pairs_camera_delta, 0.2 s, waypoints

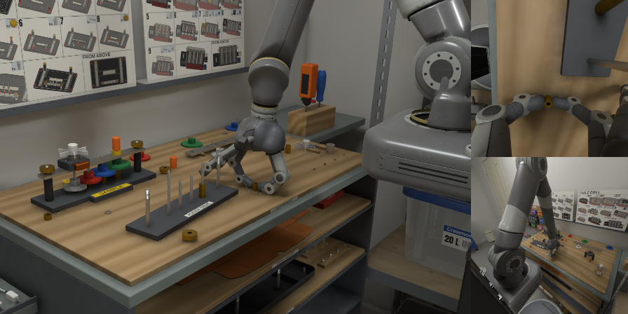R 45 72 1293, -10 93 36, -85 -27 46, 11, tips 0 -20 158, 30 125 157, 0 14 161, -30 125 157. Base. Camera 1375, 4 -95 -32

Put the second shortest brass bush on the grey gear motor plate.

position x=-1 y=+1 z=+1 rotation rx=+0.1 ry=-0.1 rz=+0.2 grip=-3 thumb thumb_x=+0 thumb_y=+1 thumb_z=-1 index index_x=+0 index_y=-6 index_z=+5 middle middle_x=+0 middle_y=-3 middle_z=-2 ring ring_x=+0 ring_y=-6 ring_z=+5 | base forward=+0 left=+0 turn_left=+0.0
